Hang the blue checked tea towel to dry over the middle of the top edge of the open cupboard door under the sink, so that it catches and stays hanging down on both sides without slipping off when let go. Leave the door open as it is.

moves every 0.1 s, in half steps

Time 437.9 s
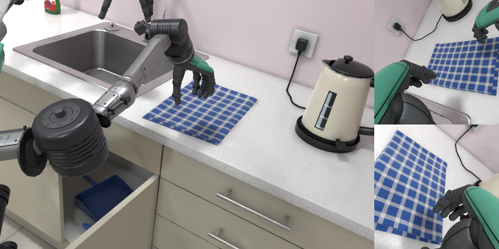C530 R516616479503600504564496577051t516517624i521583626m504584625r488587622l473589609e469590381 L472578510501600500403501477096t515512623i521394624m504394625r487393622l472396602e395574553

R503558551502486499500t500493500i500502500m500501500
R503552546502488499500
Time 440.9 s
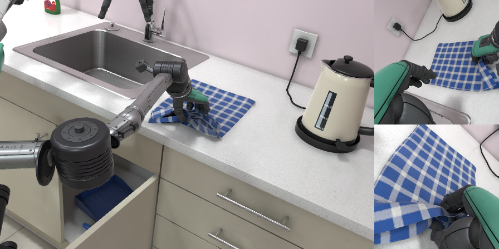C530 R518641490503600505556494583000t517551614i521566623m504568622r488574622l473576609e472602389 L472578510501600500403501477096t515512623i521394624m504394625r487393622l472396602e395574553

R499500498i500481495m500489499r500489500l500489500
R499484498t502513494i499481494m500491498r500492500l500492500
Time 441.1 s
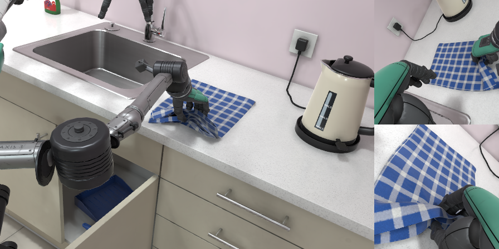C530 R518640490503600505556494583000t518551616i521565624m504565624r488567622l473569609e472602389 L472578510501600500403501477096t515512623i521394624m504394625r487393622l472396602e395574553

R501464497t502514493i499479493m500490498r500494500l500494500
R501442497500504500500t502516491i499478492m501489497r500495500l500495500
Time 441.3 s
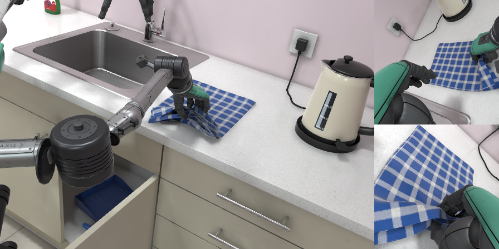C530 R518636489503600504556495582000t517551616i520565625m504564624r488564622l473565609e472601389 L472578510501600500403501477096t515512623i521394624m504394625r487393622l472396602e395574553

R500428496500506500500t502517491m501489497r500496500l500496500
R499418494500508500500t502518490i500477491m501488496r500496500l500497500
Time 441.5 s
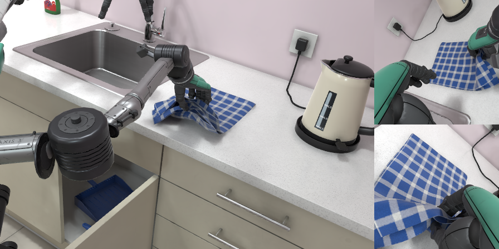C530 R518629489503600504558495581000t517551616i520565625m504564625r488562622l472563609e471598389 L472578510501600500403501477096t515512623i521394624m504394625r487393622l472396602e395574553

R501410493500510500500i500476491l500498500
R501402493500514500500t503519490m500487495r500497499l500498500e485448510
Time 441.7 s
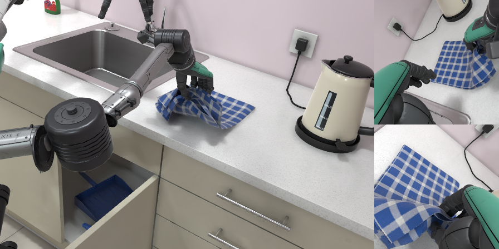C530 R518620488503600504561495579000t517551617i519565625m504563625r488560622l472561609e470594390 L472578510501600500403501477096t515512623i521394624m504394625r487393622l472396602e395574553

R500396488500518500500t503520489i501475491r500497499l500498500e484442516
R502390483500524500500i502475490m500487494l500498500e478442514
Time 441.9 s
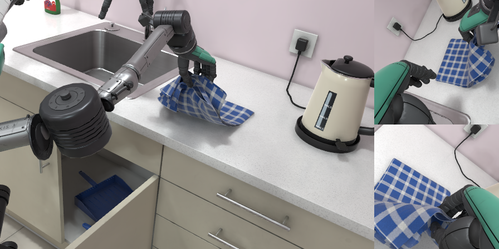C530 R518609487503600504567495574000t518551617i521565626m504563626r487559622l472560609e469588392 L472578510501600500403501477096t515512623i521394624m504394625r487393622l472396602e395574553

R502388478500528500500t503521488i501474490m501486494r500497500l500498500e476442518
R502390474499530498500i498474489
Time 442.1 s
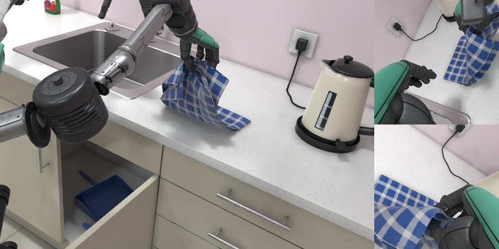C530 R518598485504600504574495567000t520551618i525564626m504563626r487558622l472559609e466583393 L472578510501600500403501477096t515512623i521394624m504394625r487393622l472396602e395574553

R502394474499530498500
R502414478500526500500t501523486m500486494r500498499l500499500
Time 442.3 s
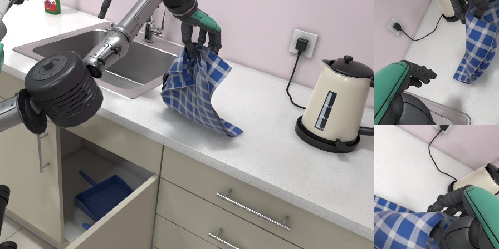C530 R518587482504600503580494559000t517550618i530558624m505563626r487557622l472559609e464577395 L472578510501600500403501477096t515512623i521394624m504394625r487393622l472396602e395574553

R503436485500522500500t502524485i490479491m500485494r500498499l500498500
R501466490i490483493r500498500
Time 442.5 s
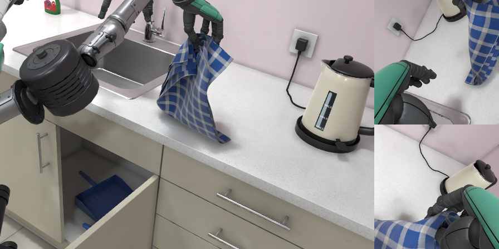C530 R519582481505600503584494554000t513552618i526558624m504562626r487556621l472557609e461574398 L472578510501600500403501477096t515512623i521394624m504394625r487393622l472396602e395574553

R500486496t506523486i491482492m500485494r500498500
Ri495479491m501484493r500498500l500499500
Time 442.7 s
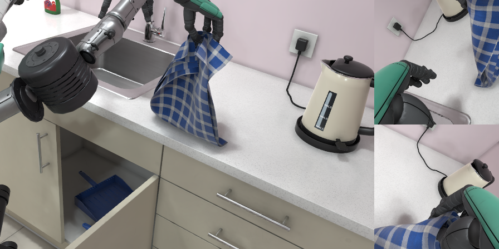C530 R519581480505600503584494553000t509552617i521559625m502563626r487556622l472557609e461573398 L472578510501600500403501477096t515512623i521394624m504394625r487393622l472396602e395574553

Rt509523486i497478490r500498500l500499500
Rt511523486i500477490
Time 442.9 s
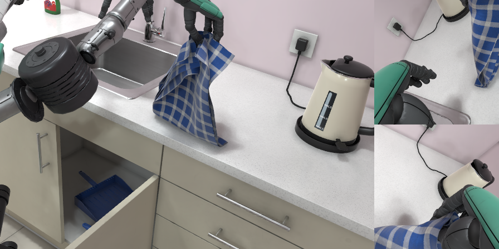C530 R519581480505600503584494553000t508552617i519559625m502563627r487556623l472556609e461573398 L472578510501600500403501477096t515512623i521394624m504394625r487393622l472396602e395574553

Rr501497499l500499500
R497502495500502500500i498477490m502483492
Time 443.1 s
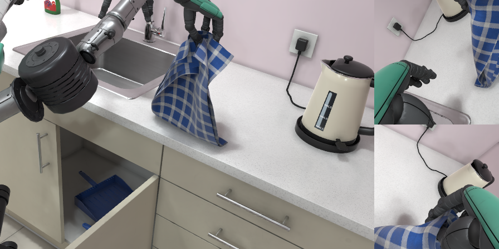C530 R519581480505600503584494553000t511552617i526553624m504564627r487555622l472556609e461573398 L472578510501600500403501477096t515512623i521394624m504394625r487393622l472396602e395574553

R492506482500510500500t509523485i494482491m501482492l500499500
R484512463498518501500r500497499
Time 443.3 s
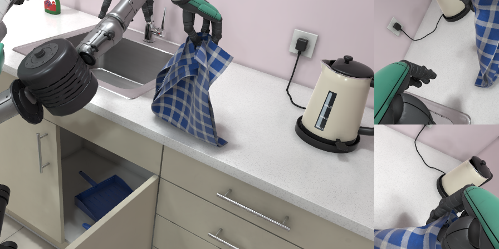C530 R518582478505600503587494550000t509552617i522555624m503564627r487555622l472555609e461573396 L472578510501600500403501477096t515512623i521394624m504394625r487393622l472396602e395574553

R475520443499528503500i496481491
R468526429499534503500
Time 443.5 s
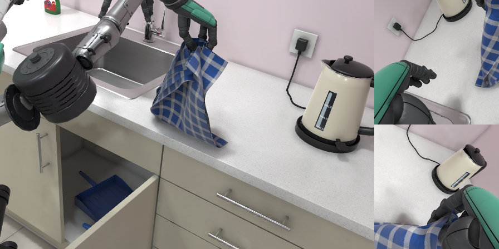C530 R515585472504600502591495540000t508552617i522555624m503564627r487556623l472555609e461572390 L472578510501600500403501477096t515512623i521394624m504394625r487393622l472396602e395574553

R465530421499538503500
R464532419499540503500t511524486
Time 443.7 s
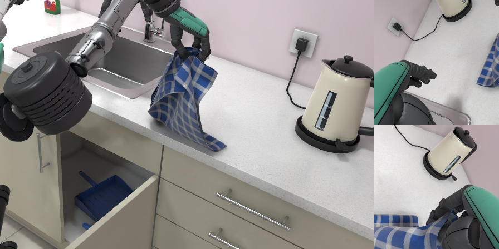C530 R512588464504600501596496528000t509552617i523554624m503564627r487556623l472555609e461572382 L472578509501600500403501477096t515512623i521394624m504394625r487393622l472396602e395574553

R464538419499540503500
R464546419499540503500l501499500
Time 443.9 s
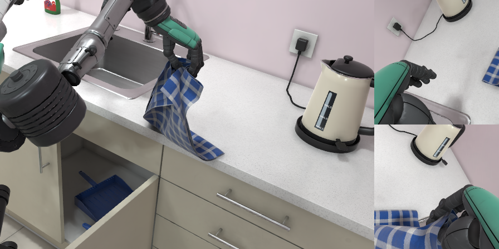C530 R508592456504600501599496514000t509553618i523554624m503564628r487556623l472555609e461573375 L472578510501600500403501477096t515512623i521394624m504394625r487393622l472396602e395574553

R464556419497540504500t511524485m501480491r501496499e488506436
R465564421498540505500
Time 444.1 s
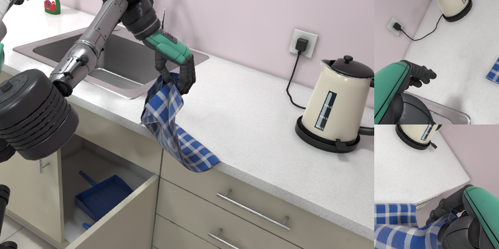C530 R505597450503600501600497504000t509553618i524554624m503564628r487556623l473554609e460573368 L472578510501600500403501477096t515512623i521394624m504394625r487393622l472396602e395574553

R465568421500538504500i496480490l500499500
R467572424500540504500
